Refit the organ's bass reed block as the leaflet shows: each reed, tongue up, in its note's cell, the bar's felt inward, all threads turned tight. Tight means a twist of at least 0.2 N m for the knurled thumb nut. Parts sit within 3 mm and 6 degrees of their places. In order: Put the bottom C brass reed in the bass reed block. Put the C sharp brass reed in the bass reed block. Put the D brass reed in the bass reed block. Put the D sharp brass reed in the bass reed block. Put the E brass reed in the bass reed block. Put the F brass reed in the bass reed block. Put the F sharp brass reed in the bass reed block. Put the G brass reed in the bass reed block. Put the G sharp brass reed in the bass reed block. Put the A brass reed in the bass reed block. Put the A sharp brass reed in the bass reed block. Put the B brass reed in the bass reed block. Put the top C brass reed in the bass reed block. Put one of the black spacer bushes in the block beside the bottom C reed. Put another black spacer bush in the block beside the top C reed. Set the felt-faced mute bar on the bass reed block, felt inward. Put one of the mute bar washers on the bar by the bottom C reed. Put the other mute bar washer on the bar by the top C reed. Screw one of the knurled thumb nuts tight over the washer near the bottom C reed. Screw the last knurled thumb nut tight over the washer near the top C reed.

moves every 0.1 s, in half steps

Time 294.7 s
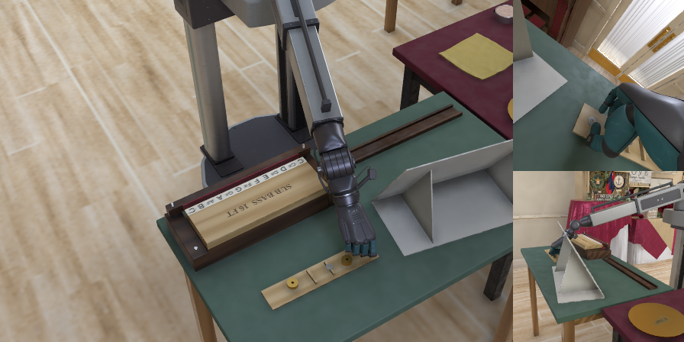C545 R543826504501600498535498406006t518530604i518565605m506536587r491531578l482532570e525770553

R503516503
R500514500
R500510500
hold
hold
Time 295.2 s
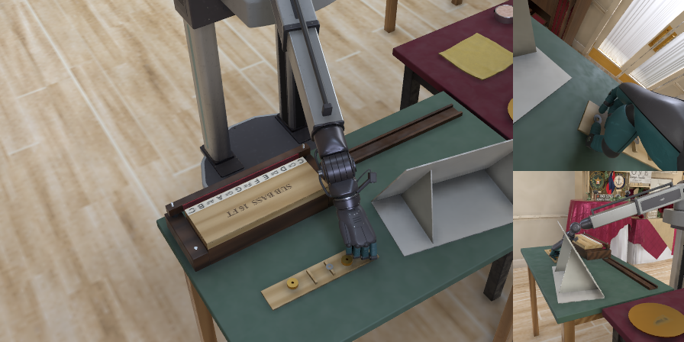C545 R543829504501600498535498406006t518530604i518565605m506536587r491531578l482532570e525772553

R499500498
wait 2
R502502499
R502504499
R500504500
R500504500
R500504500
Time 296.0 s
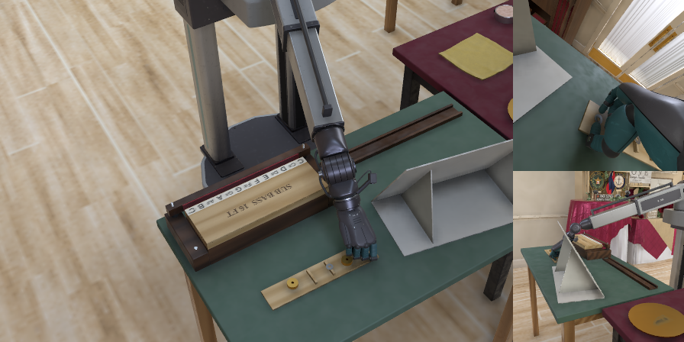C545 R543830504501600498535498406006t518530604i518565605m506536587r491531578l482532570e525773553

R500504500
R500504500502500499500
hold
Ri500500501
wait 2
Rt500504499i500497500
Rt499505500i500496500
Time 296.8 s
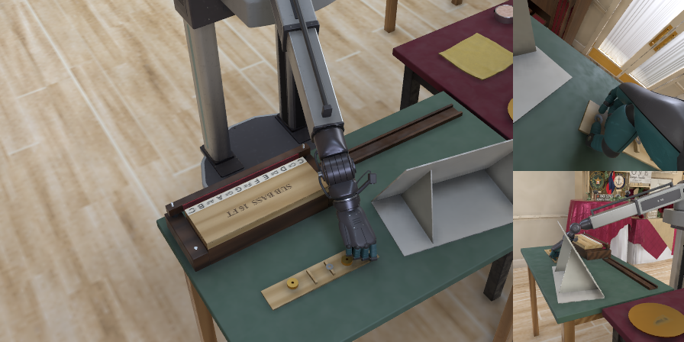C545 R543830504501600498535498406004t518531604i518564604m506536587r491531578l482532570e525773553

Rt500505500
R500504500i501496500
Ri500496500
Rt500501500i501496499
Rt500499499i500499499m500500499
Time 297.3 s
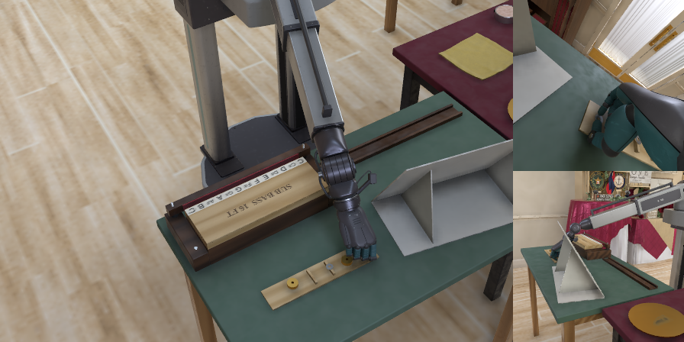C545 R543830504501600499535498406000t518535604i519560604m506536587r491531578l482532570e525773553

Rt500502498i500497498m500499497r500499496l501500497
Rm500498496l502499496
R499504498t501504499i501496499m500498496r500499496
Rm500498496r500499496l502500496
Rt500503498m500498496r500499496l501500496
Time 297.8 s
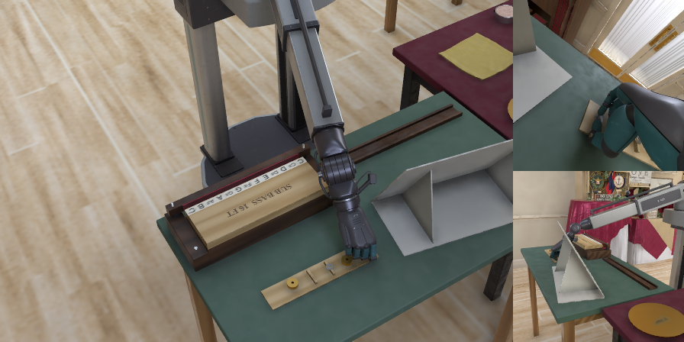C545 R543830504501600499535498406000t518535604i519560604m506534582r491530573l483531565e525773553

Rm500499496r500499496
R500500500m500499496r500499496l501500496
R500492500m500499496r500499496
R500480500
R499466498m500500497r500500496
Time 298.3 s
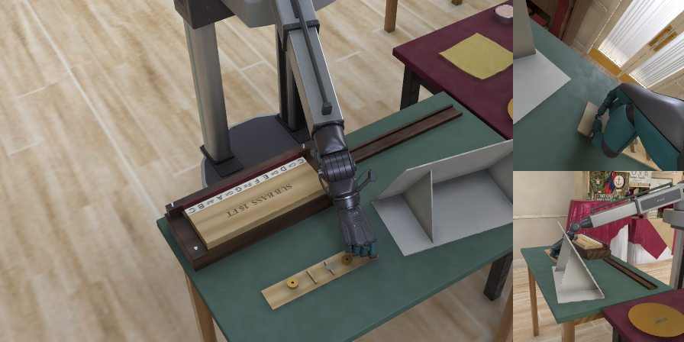C545 R543827504501600499535498406000t518535604i519560605m506532576r492529569l483531560e525771553

R500458500500504500500
R498454505500510500500
R495448515500518500500m500500498r500500497
R489440528501524502500
R481438539501530502500
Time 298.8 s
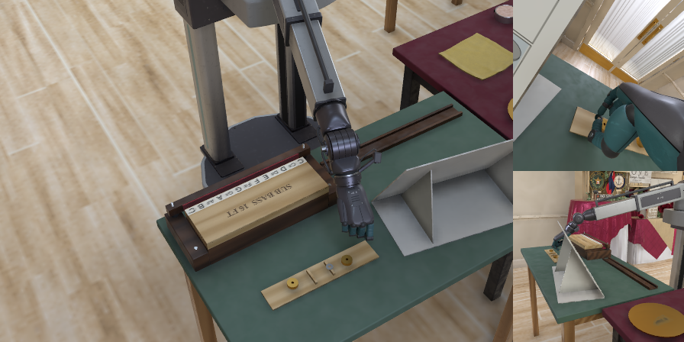C545 R541813509501600498520498402000t518535604i519560605m506532573r492529567l483531559e527759558

R478438549500532500500
R477444558500534500500
R475450565501534502500
R473458570501534502500
R472462573501534502500
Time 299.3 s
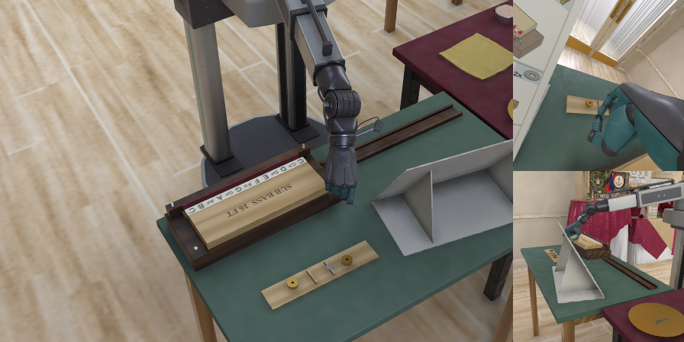C545 R534799526501600498488498401000t518535604i519560605m506532573r492529567l483531559e528746577

R471464575503534501500
R472466577503534501500t500502499i501495497
R472470577501534502500
R472472577501536502500
R476474571503532501500
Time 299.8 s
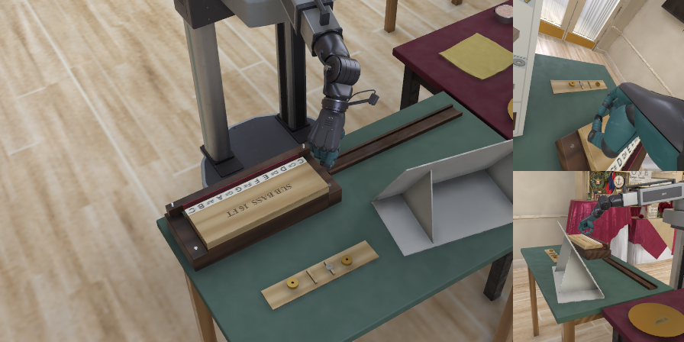C545 R527790547500600498457498410000t518535604i519560604m506532573r492529567l483531559e528738597

R479478562503528501500
R482484548503522501500
R489490532503514501500
R494496517503508501500
hold
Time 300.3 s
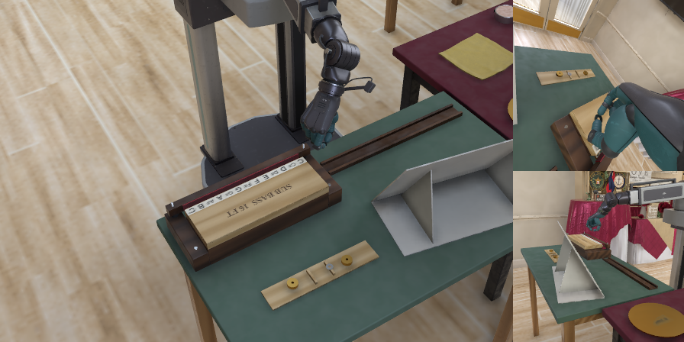C545 R523786557499600499444499417000t518535604i519560604m506532573r492529567l483531559e528734606

hold
hold
B495500500
B483500499
B469501499
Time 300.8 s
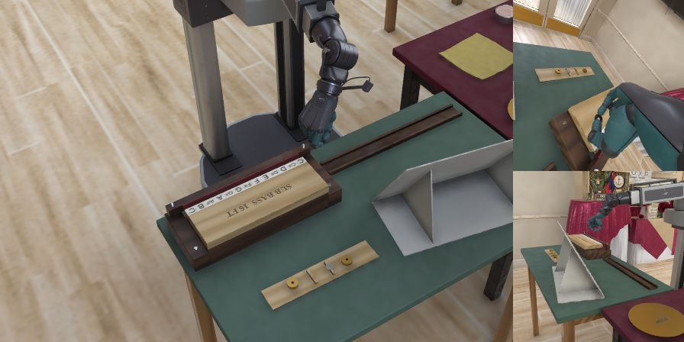C545 R521787560499600499444499417000t518535604i519560604m506532573r492529567l483531559e527734609

B462501499
R498496505 B465501498
B476501499
hold
hold
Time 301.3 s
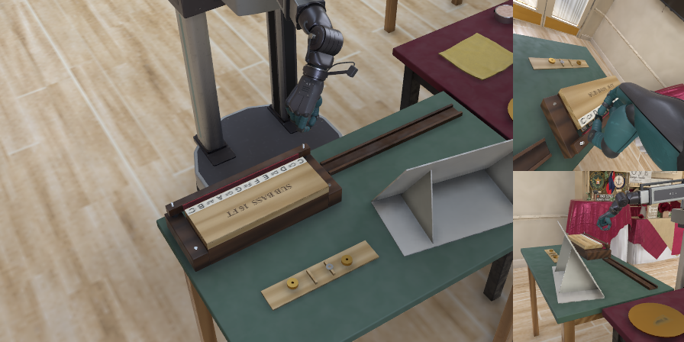C545 R514786573499600499444499417000t518535604i519560604m506532573r492529567l483531559e520734621

hold
hold
hold
hold
hold
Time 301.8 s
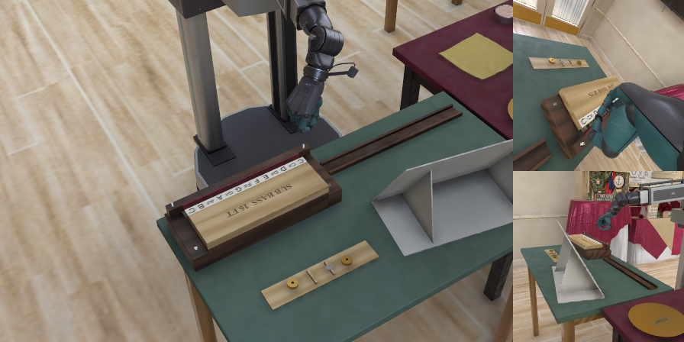C545 R514786573499600499444499417000t518535604i519560604m506532573r492529567l483531559e520734622

R499508503500504500500
R495514510500510500500
R493520515500518500500
R492524518500526500500
R491528521501532502500
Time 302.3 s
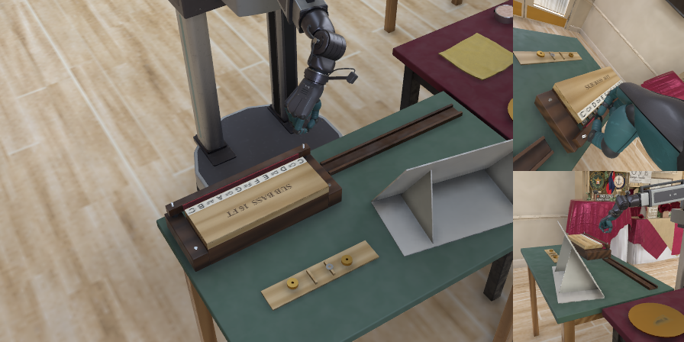C545 R513791576499600499432499427000t518535604i519560604m506532573r492529567l483531559e521737623

R491530523501534502500
R494532517501534502500
R496534512500532500500
R497530508502526499500
R497524503503518501500
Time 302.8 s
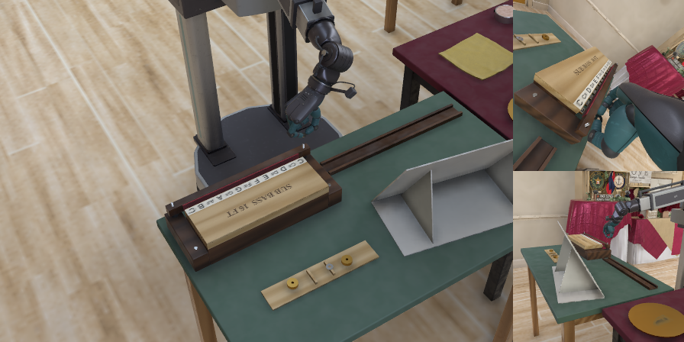C545 R511800581499600499414499449000t518535604i519560604m506532573r492529567l483531559e525744621

R500520500
R501520497500502500500
R499518498
R499514498
R500508500
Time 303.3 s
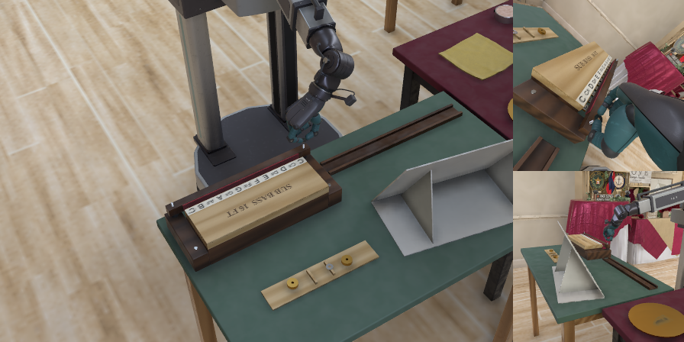C545 R511804581499600499413498451000t518535604i519560604m506532573r492529567l483531559e526748620

R500504500
hold
hold
R501500497
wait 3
R501506497
R500510496
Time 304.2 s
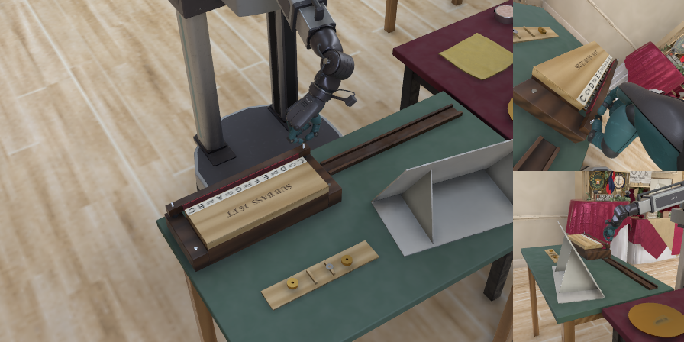C545 R511805581499600499413498451000t518535604i519560604m506532573r492529567l483531559e526749620

R500510496
R499508498
hold
hold
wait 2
R500502500
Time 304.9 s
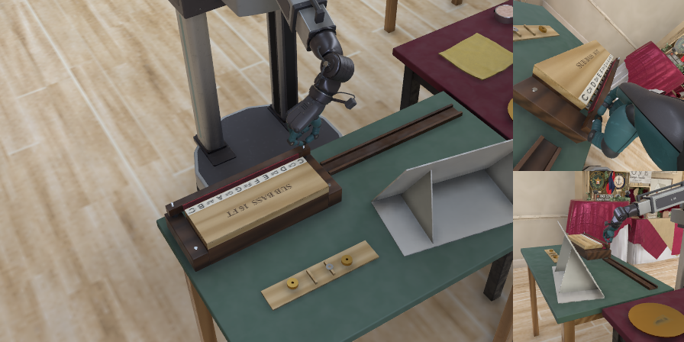C545 R511806580499600499413498451000t518535604i519560604m506532573r492529567l483531559e526750620

R498504501
hold
R499504498
R499506498
R500506500
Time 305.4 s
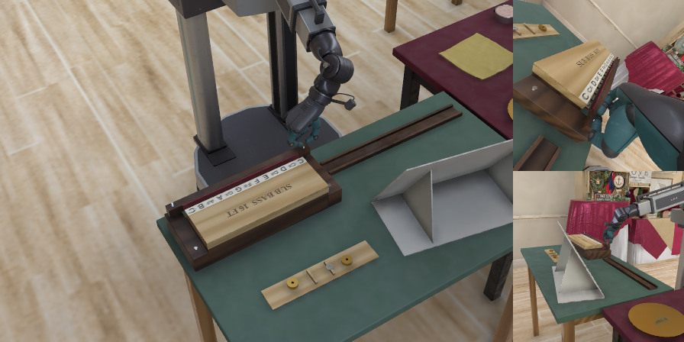C545 R511808580499600499413498451000t518535604i520560604m506532573r492529567l483531559e526751620

R500506500t501503498i500496498
R500508500
R499508498
R499508498
R499508498
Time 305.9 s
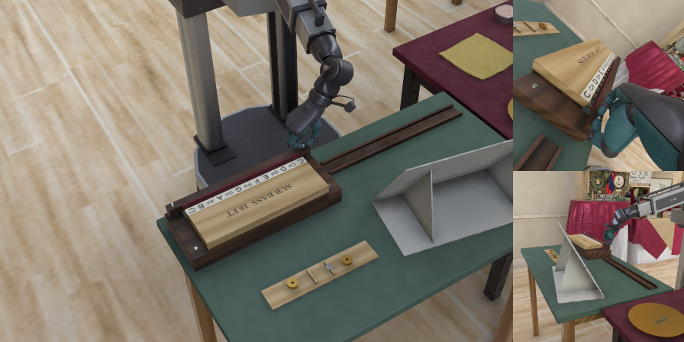C545 R511809581499600499413498451000t519535604i519560604m506532573r492529567l483531559e526753620

R499506498
hold
hold
Rt500502499i501497499l501500500
Rt500501500i500499500r500500499l500500501
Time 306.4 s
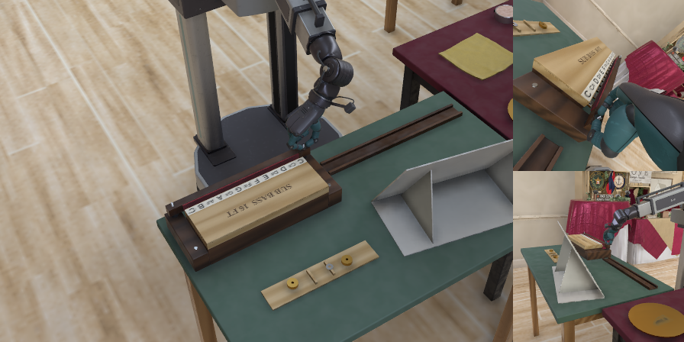C545 R511810581499600499413498451000t519535604i519560604m506532573r492529567l483531558e526754620

Rt500499500i500501500r500500501l500500501
Rr500500501l500500501
Rt500498500i500502500r500500499
Rt499496500i499504501m500501503r500500503l500500504
Ri499504501m500502509l499501505
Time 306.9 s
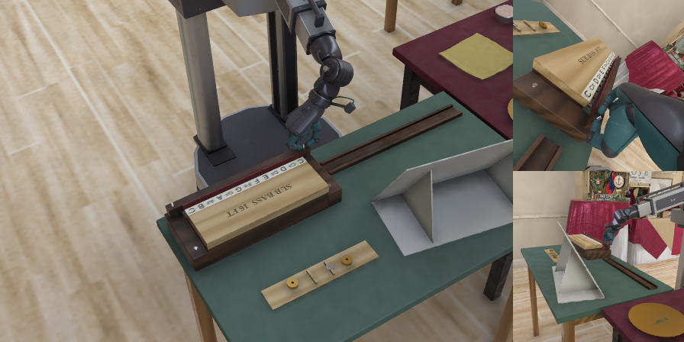C545 R511810581499600499413498451001t518532604i519563605m506533575r492529569l483531561e526754620

Rm500501506l499501505
Rm500501503r499501503l500501505
Rm500501503r499501503l500500503
Ri500501500r500501503l500501502
Rm500501503r500501503l500501502
Rm500501503
R502500499i500501500m500501503l501500503
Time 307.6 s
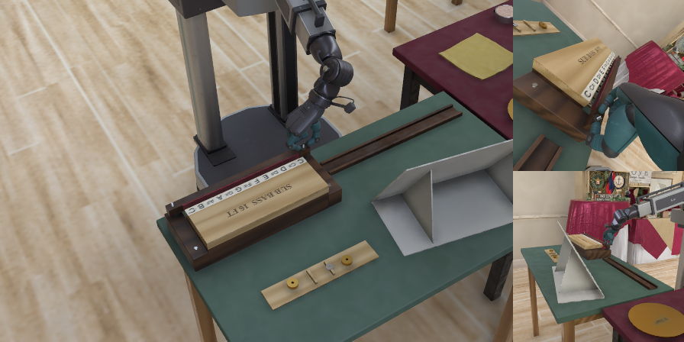C545 R511810581499600499413498451004t518530604i518565605m507535583r492530576l482533567e526754620

R502494499i499501500
R499486498r500500501l500500501
R499476498m500501501l500500501
R499468498i500499500m500501501r500501501l500500502
R501460497m500501501
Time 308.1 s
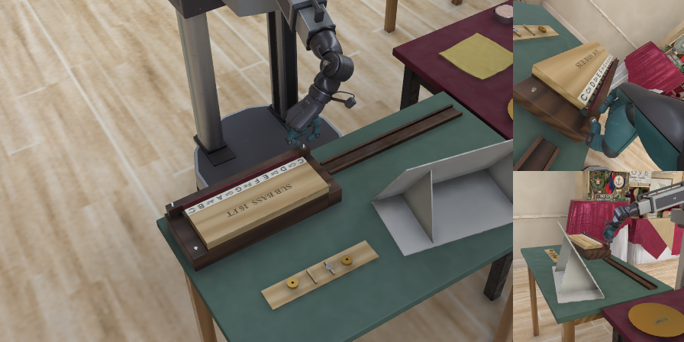C545 R511805581499600499413498451006t518530604i518566605m507536586r492531577l482532569e526749620

R501456497
R500464500m500500501
R499476498
R499488498
hold
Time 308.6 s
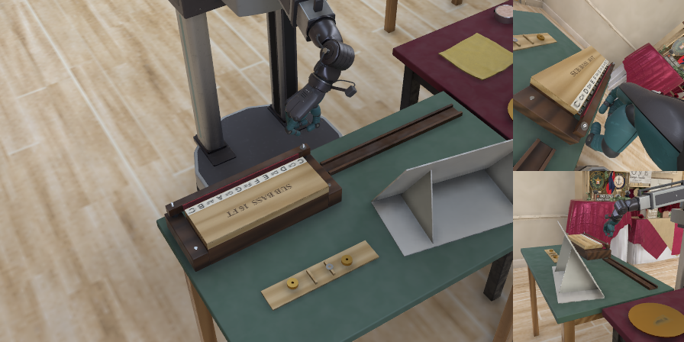C545 R511797581499600499413498451005t518530604i518565605m507536587r492532578l482532570e526742621

hold
hold
B503499500
B514496500
B529492500
B541489501
